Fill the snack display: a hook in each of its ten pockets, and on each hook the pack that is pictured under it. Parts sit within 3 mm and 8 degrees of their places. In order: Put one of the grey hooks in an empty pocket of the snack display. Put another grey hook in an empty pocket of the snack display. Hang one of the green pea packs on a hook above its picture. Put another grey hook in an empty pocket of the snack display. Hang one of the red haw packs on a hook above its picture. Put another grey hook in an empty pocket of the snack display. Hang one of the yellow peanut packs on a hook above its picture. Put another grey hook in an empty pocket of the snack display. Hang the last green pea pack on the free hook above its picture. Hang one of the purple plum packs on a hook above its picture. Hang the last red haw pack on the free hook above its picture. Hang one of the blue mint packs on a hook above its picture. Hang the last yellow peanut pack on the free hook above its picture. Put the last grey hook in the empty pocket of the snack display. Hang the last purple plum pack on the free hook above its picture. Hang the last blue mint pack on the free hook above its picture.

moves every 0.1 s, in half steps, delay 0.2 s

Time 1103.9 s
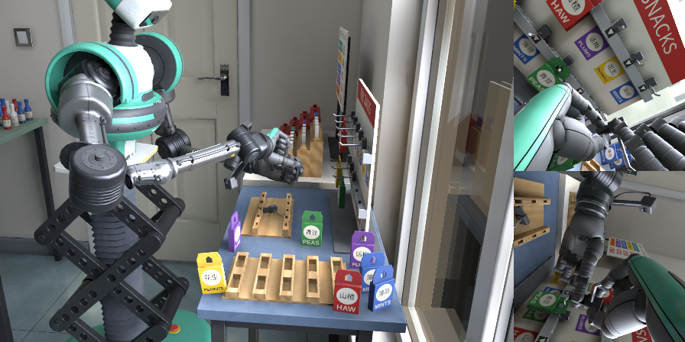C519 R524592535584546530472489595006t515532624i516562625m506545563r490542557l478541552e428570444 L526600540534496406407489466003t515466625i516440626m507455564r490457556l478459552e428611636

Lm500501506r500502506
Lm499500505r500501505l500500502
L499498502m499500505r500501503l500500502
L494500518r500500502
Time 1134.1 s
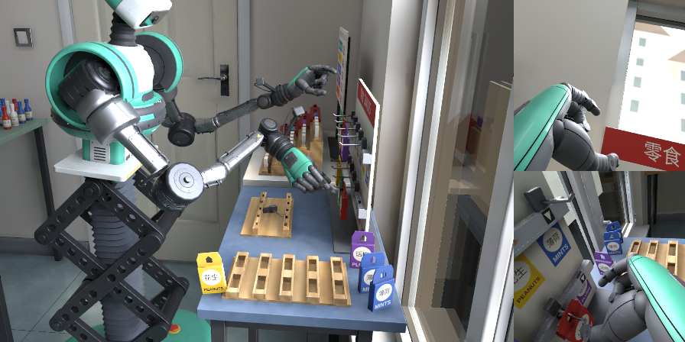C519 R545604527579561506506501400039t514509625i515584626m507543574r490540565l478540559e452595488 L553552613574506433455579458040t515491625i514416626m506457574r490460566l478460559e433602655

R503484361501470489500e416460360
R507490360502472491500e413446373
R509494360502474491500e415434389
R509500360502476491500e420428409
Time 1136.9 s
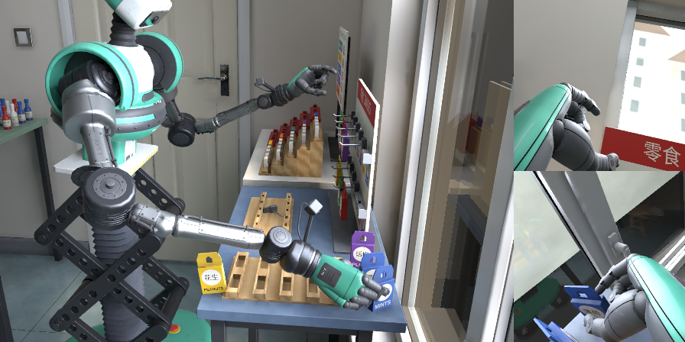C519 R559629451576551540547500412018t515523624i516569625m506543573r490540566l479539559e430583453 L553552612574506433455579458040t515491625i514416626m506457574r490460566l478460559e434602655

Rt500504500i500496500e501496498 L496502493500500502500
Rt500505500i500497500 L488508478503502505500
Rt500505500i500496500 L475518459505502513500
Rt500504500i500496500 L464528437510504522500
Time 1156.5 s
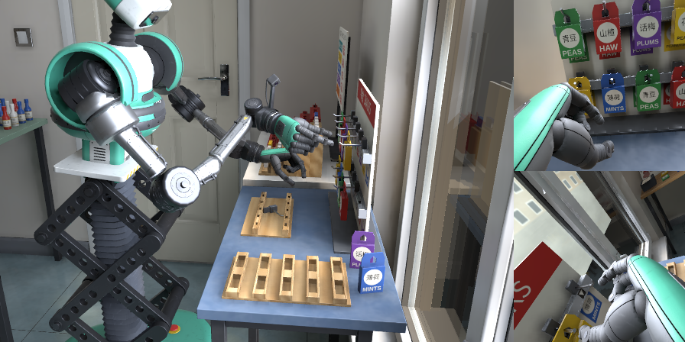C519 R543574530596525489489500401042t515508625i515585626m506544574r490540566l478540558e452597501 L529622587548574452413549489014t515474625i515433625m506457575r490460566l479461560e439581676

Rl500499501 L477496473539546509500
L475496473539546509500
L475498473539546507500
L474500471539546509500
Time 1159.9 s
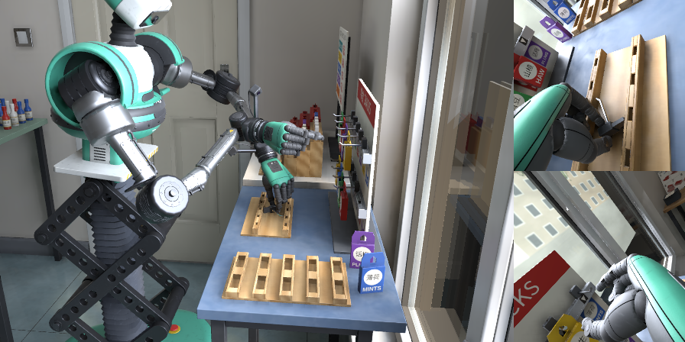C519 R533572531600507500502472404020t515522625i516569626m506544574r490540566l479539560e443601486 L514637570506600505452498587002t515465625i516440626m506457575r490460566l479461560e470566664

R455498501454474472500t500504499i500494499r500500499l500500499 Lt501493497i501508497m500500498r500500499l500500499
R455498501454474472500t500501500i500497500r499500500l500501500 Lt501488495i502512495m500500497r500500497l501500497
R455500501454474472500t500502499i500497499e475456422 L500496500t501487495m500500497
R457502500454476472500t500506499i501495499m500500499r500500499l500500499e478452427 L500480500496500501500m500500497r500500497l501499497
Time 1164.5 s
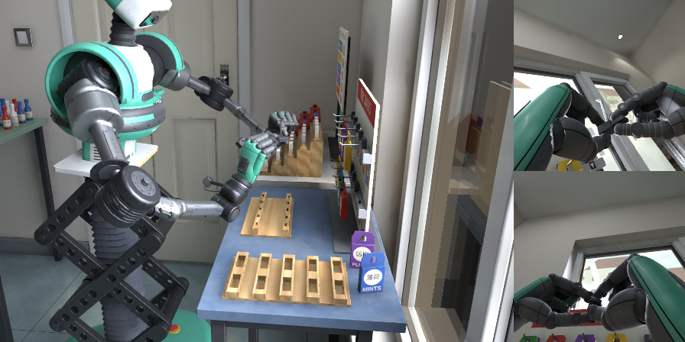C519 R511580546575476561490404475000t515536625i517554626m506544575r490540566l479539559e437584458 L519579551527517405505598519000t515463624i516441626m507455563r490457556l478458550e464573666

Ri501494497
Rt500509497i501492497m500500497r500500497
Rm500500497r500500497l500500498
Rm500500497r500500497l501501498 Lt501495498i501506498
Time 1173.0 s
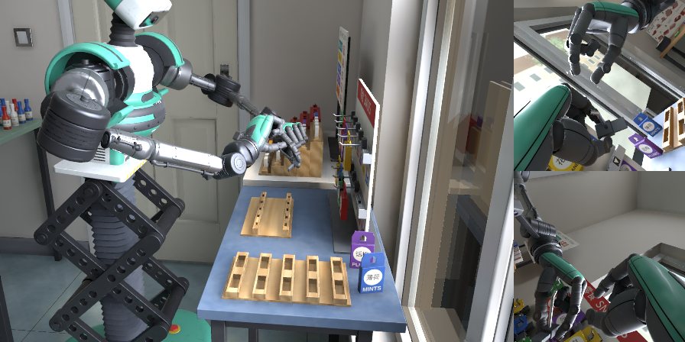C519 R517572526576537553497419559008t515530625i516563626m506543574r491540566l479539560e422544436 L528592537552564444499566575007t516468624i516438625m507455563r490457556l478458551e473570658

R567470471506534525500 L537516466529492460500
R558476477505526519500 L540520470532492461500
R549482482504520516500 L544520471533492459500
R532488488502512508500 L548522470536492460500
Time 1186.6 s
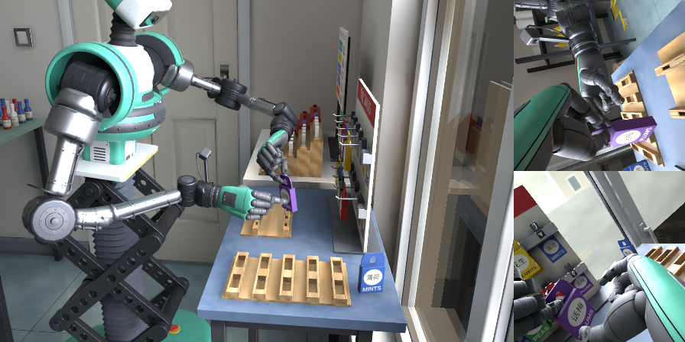C519 R510613524586526543548483414043t515507625i515586626m506543574r491540566l479539560e389604477 L517603537541556428587498549000t515460624i516447625m506455565r490457557l478459552e477570652

R506506509505500497500
R513512518513498495500
R514518521517496492500
R518518522515496492500
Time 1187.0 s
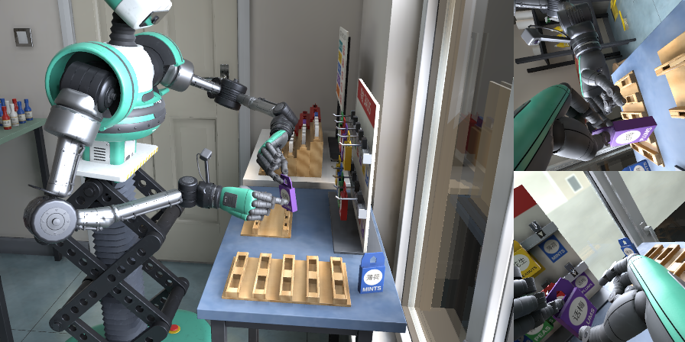C519 R512614526587523544548485414043t515507625i515586626m506543574r491540566l479539560e390605479 L517603537541556428587498549000t515460624i516447625m506455565r490457557l478459552e477570652

R526514522509498496500
R532508523
R524504515
R510502506500498500500
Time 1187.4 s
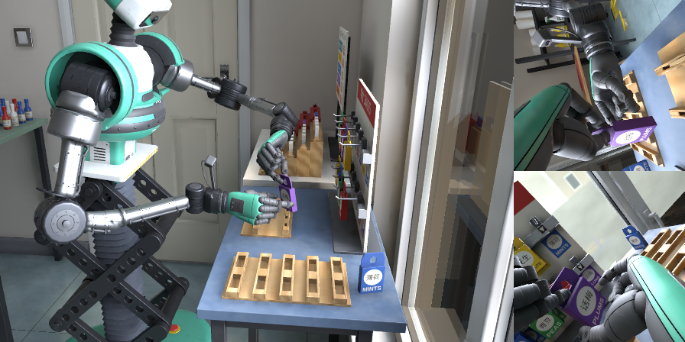C519 R518617531587516547549490413043t515507625i515586626m506543574r491540566l479539560e394608483 L517603537541556428587498549000t515460624i516447625m507455565r490457557l478459552e477570652

hold
hold
hold
Rt500504500i500496500
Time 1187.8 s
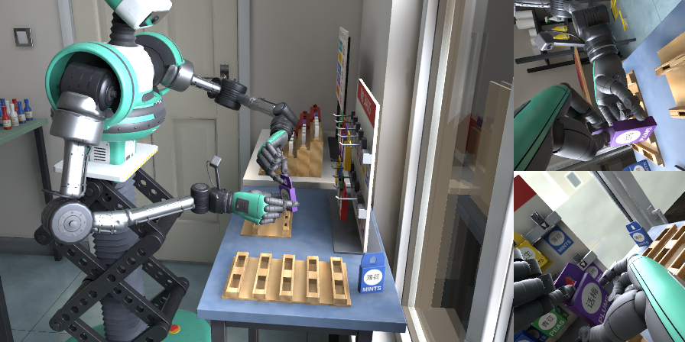C519 R518617531586516548550490414043t515507625i515586626m506543574r491540566l479539560e395609484 L517603537541556428587498549000t515460624i516447625m506455565r490457557l478459552e477570652

Rt500510500i500490500
Rt500510500i500490500
Rt500509500i500496500
Rt500499499i501497499
Rt500504499i501491499m500500498r499500499l500501499
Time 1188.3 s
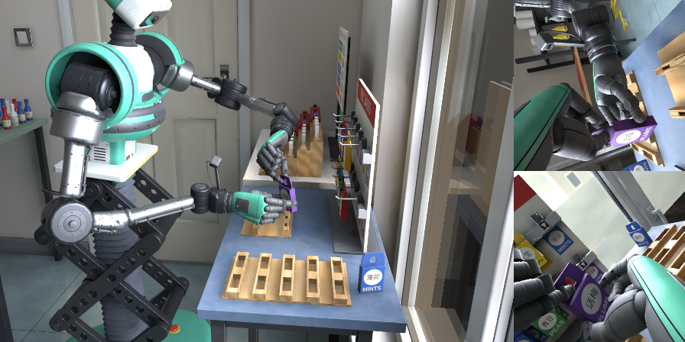C519 R518617531586516548550490414031t515515625i515579626m506543574r491540566l479539560e395609484 L517603538541556428587498549000t515460624i516447625m507455565r490457557l478459552e477570652

Rt501509499i502485498m500500497r500500497l501500497
Rt501513499i501485498m500500497r500500497l501500497 Lt502494499
Rt501516498i502485498m500500497r500500497l501500497
Rm500500497r500500497l501500497
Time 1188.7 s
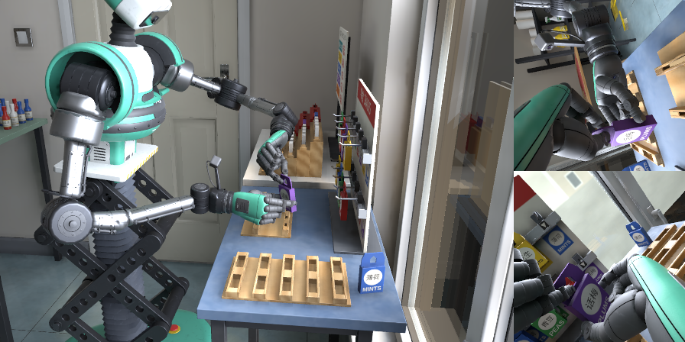C519 R518617531586516548550490414031t515514624i515576625m506543572r490540564l479539558e395609484 L517603538541556428587498549000t515460624i516447625m506455565r490457557l478459552e477570652

Ri502485498m500500497r500500497
Ri501484497m500500497r500500497l500500498
hold
Rm500500497r500501498l500501498 Lt501495498i501505498
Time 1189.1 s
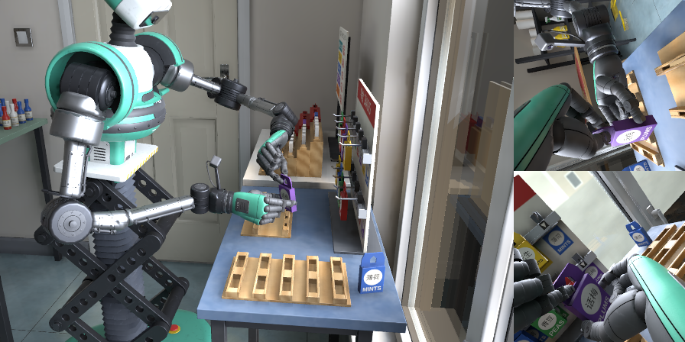C519 R518617531586516548550490414030t515515624i515576626m506544568r491540560l480539554e395609484 L517603538541556428587498549000t516460624i516447625m507455565r490457557l478459552e477570652

Lt500498500i500502500
Rm500500497r499501498 Lt500501500i500499500
Lt500502500i500499500
Rm500501498r499501499l500501499 Li500498500
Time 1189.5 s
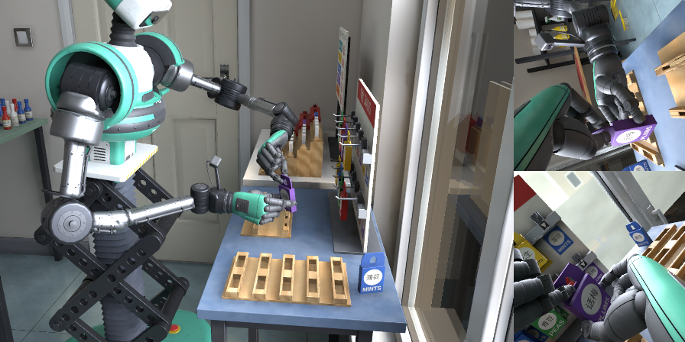C519 R518617531586516548550490414030t515515624i514576625m506544565r491541558l479540552e395609484 L517603538541556428587498549000t515461625i516446626m507456565r490457557l478459552e477570652

Lt501502500i500497500
Lt500505500i499494500m500500502r500501501l500501501
Rm500501500r500502499l500501499 Lm500499503r500502504l501502503
Li499496500m500499504r500501504l500501502
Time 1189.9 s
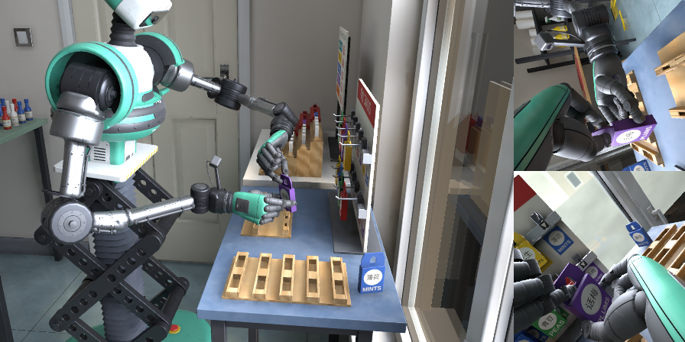C519 R518617531586516548550490414030t515515624i514576625m506545563r490541557l479541552e395609484 L517603538541556428587498549000t516464624i516443625m507456565r490458557l478459553e477570652

Lm500501506r500501503l500500502
L499498502i500499500m500502505r500500502l500500502
L491488515m500501504r500500502
R500498498500502500500 L484476535r500500502l500500502
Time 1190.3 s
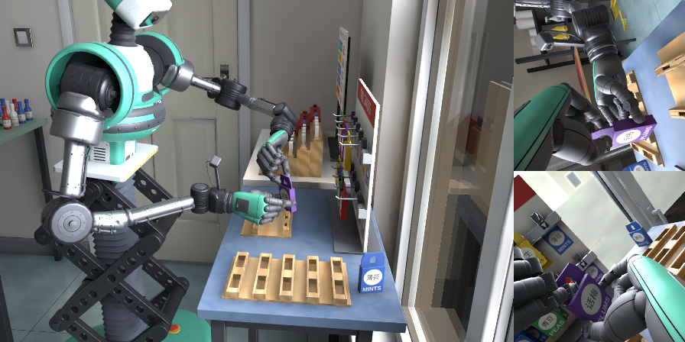C519 R518617531586516548550490414031t515515624i514576625m506545563r490543556l478542551e395609484 L517603538541556428587498549005t515467624i515439625m507456572r490459562l478460556e477570652

R496492484500510502500 L484472570m500500502r500500502e468476561
R497486472501520504500 L488474602r500500502l500500502e453472577
R518492465504532507500 L497480620r500500502e442472580
R543504467506542509500 L502488619e443474568
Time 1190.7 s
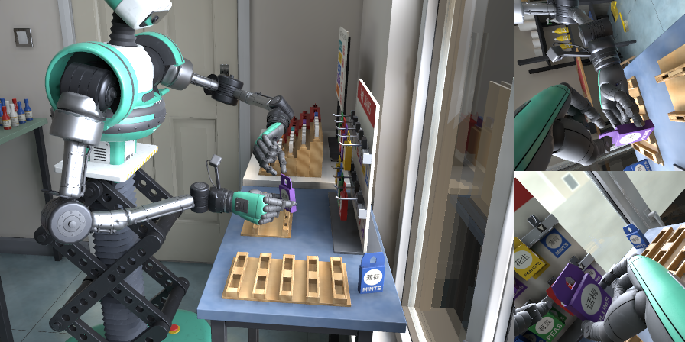C519 R518615527590517540542491410031t515515624i514576625m506545563r490543556l478542551e394609485 L513598553541556428587498549005t515467624i516439626m507457574r490459565l478460558e471566663

R564514476507548511500e574524576 L507492595l501501501
R573520486505552513500e606516569 L506496566
R577522493505550513500e624504562 L504498534
R575518496505546513500e625490556
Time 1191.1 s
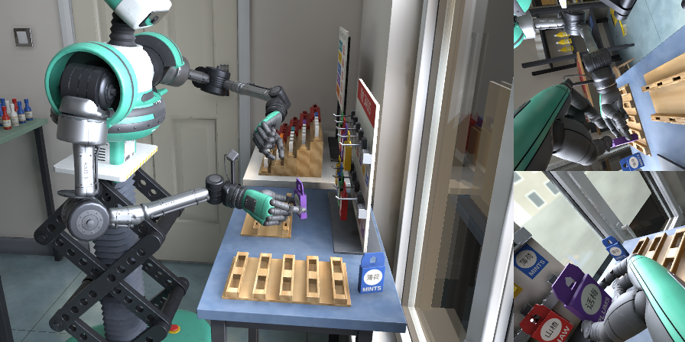C519 R529618522597522513514497401031t515515624i514576625m506545563r490543556l478542551e407613499 L514596570541556428587498549005t515467624i516439626m507457574r490459566l479461559e461561674

R564514499504532509500e604482536
R549508498501518506500e576480516
R526504498501508504500e540488503
R510500498
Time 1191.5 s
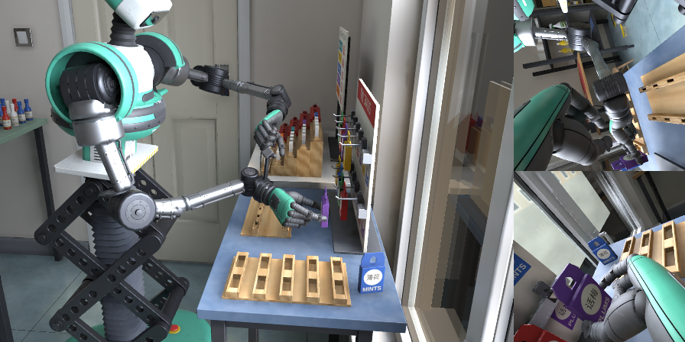C519 R542621520596527491490499400031t515515624i514576625m506545563r490543556l478542551e428610506 L515596571541556428587498548005t515467624i516439626m507457574r490459566l479461560e461561675

L498500500
hold
hold
R505498497494498499500t499514498
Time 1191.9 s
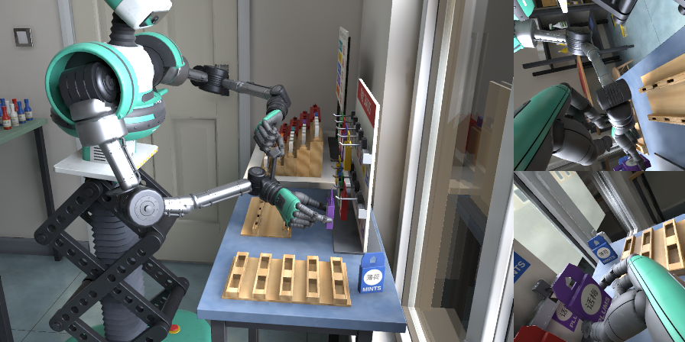C519 R544622520595528489489500401031t515515624i514576625m506545563r490543556l478542551e430610506 L514596571541556428587498548005t515467624i516439626m507457574r490459566l479461560e461561675

R511498495489498497500
R514498497
R514500499
R518502498t502515498
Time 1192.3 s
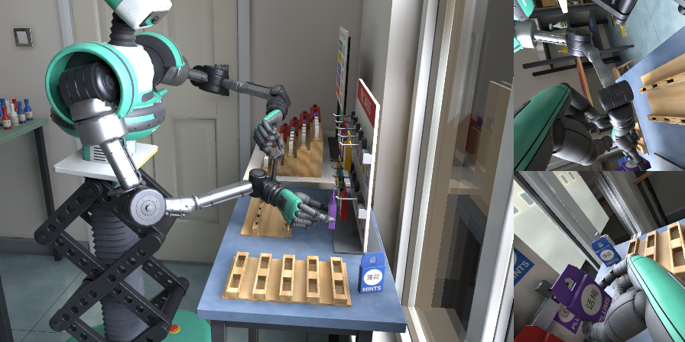C519 R546621519596526489490495401031t514515624i515576625m506545563r490543556l478542551e431609506 L514596571541556428587498548005t515467624i516439626m507457574r490459566l479461560e461561675

R520506497
R520506499
R518504500
R518502498
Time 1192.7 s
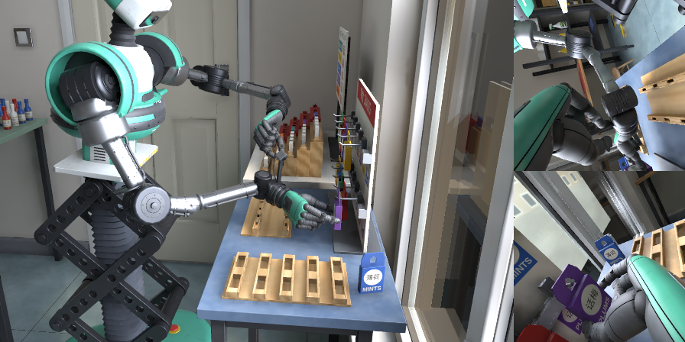C519 R550623519596526489490495401031t514515624i515576625m506545563r490543556l478542551e434608507 L514596571541556428587498548005t515467624i516439626m507457574r490459566l479461560e461561675

R516502498
R514504499
R510504500
R506506499
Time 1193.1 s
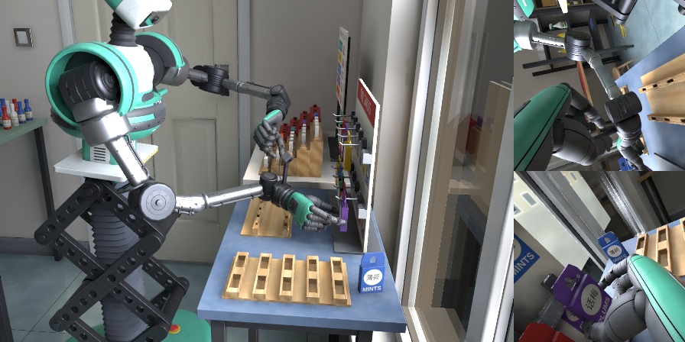C519 R553623518596526489490495401031t514515624i515576625m506545563r490543556l478542551e437607508 L514596571541556428587498548005t515467624i516439626m507457574r490459566l479461560e461561675

R502506500
hold
hold
hold
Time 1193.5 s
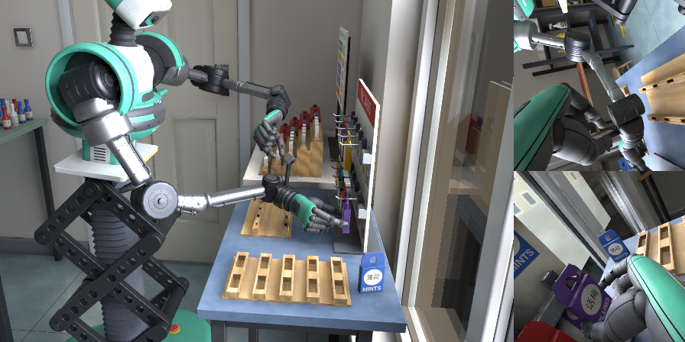C519 R554624518596526489490495401031t515515624i515576625m506545563r490543556l478542551e438607509 L514596571541556428587498548005t515467624i516439626m507457574r490459566l479461560e461561675

Rt500508499i501492499
Rt499500500i500499500
Rt500499500i500501500
Rt500499500i500501500
Rt500498500i500502500
Rt500497500i500502500
Rt500492500i500509500m500499504r500498504l500499503
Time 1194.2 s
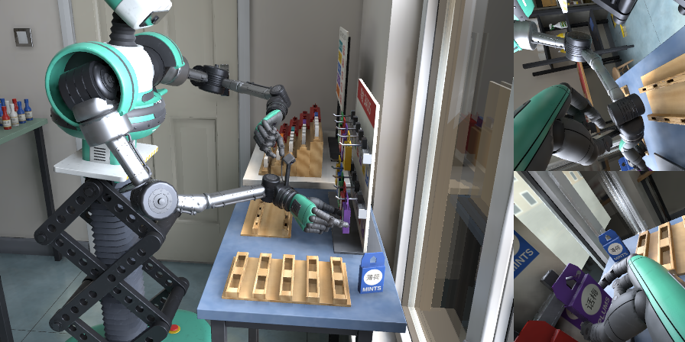C519 R554624518596526489490495401035t515512624i514579626m506545563r490543556l478542551e438607509 L514596571541556428587498548005t515467624i516439626m507457574r490459566l479461560e461561675

Rt500492500i500511500m500498507r500499503
Rt500495500i500508500m500498507r500498507l501498506
Ri501503500m500500506l500499503
R490498500498498500500m500500504r500500504l500500503
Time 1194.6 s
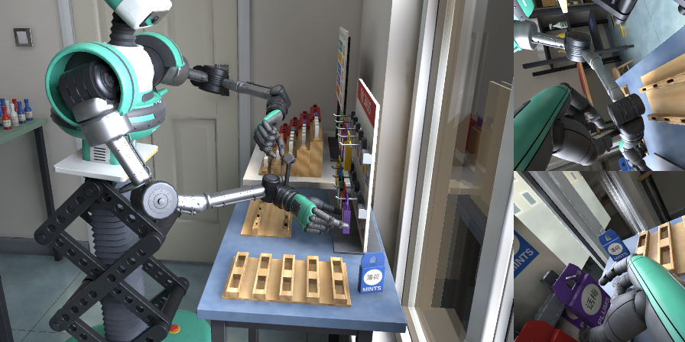C519 R554624518596526489490495401047t515505625i514589626m506543569r490541560l478540554e438607509 L514596571541556428587498548005t515467624i516439626m507457574r490459566l479461560e461561675

R470492503498496499500m500500503r500500502l500500502
R452484497491488496500m500500502r500500502e454518454
R440476490480472493500e436516417
R451470477471460493500r500500502l501500501e435504386
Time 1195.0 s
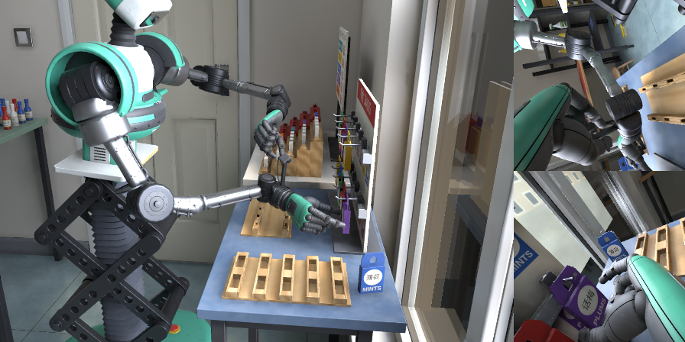C519 R549623519596525492493493400047t515504624i515589626m506543574r490541565l478540558e433609505 L514596571541556428587498548005t515467624i516439626m507457574r490459566l479461560e461561675

R476464461467452492500
R504464450467450490500
R524470447466450488500l500499501
R535474448467452490500
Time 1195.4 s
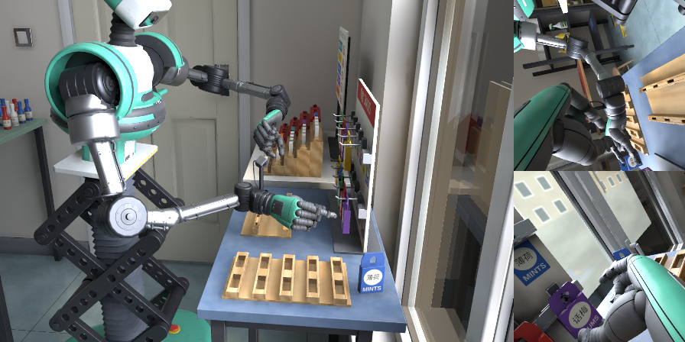C519 R543616513596521516522471407047t515504624i515589626m506543574r490541566l479540559e423607482 L514596571541556428587498548005t515467624i516439626m507457574r490459566l479461560e461561675

R541478451467452490500
R541478451465454498500
R539480451461458510500
R537478450457462519500
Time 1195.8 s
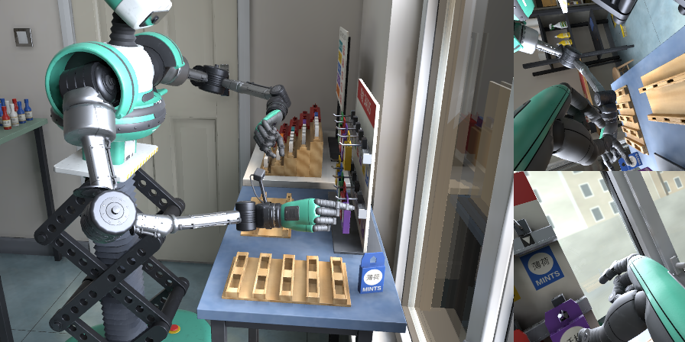C519 R550612504588524542548450428047t515504624i515589626m506543574r490541566l478539560e424596464 L514596571541556428587498548005t515467624i516439626m507457574r490459566l479461560e461561675

R535478450456462521500
R531480451460464520500
R526484454463468517500
R524486457465472517500e512492499
